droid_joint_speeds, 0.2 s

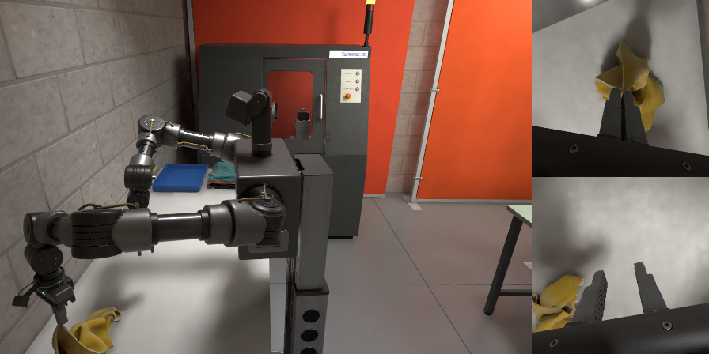R joints 105 8 -115 108 -64 8 76, 463 -72 186, 0 0 -100, -93 -37 0, 34. L joints 101 23 -116 73 -72 16 13, 619 253 194, 0 0 -100, 78 -62 0, 2. Torso joints 796. Base. Camera 146 1051 934, -10 -92 -39, -99 10 1

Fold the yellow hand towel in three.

[-0.01, 0.00, 0.00, 0.02, 0.00, -0.02, 0.02, 0.70, 0.01, 0.00, 0.01, -0.02, -0.02, 0.04, 0.00, 1.00, 0.000, 0.000, 0.000, 0.00]
